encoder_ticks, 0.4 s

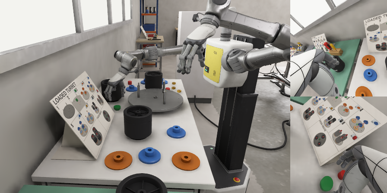R joints 80 25 -59 62 -120 64 -151, 761 56 87, 0 0 -100, 92 39 0, 75, tips 11 5 134, 26 97 136, 6 96 135, -11 43 72. L joints 56 109 -28 115 86 -89 61, 508 550 384, 0 0 -100, -84 -55 0, 104, tips 9 10 133, 25 -112 135, 7 -113 135, -11 -113 131. Torso joints 668. Base. Camera 815 1242 568, -18 -91 -38, -98 19 0
2954,2334,1374,2748,685,2774,331,75,11,5,134,26,97,136,6,96,135,-11,43,72,2689,3291,1727,3361,3032,1035,2743,104,9,10,133,25,-112,135,7,-113,135,-11,-113,131,668,0,0,2048

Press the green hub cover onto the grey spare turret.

2905,2318,1375,2739,647,2736,329,54,13,17,134,26,84,136,6,84,135,-11,43,72,2687,3294,1726,3364,3034,1038,2745,104,9,10,133,25,-112,135,7,-113,135,-11,-113,131,669,0,0,2048
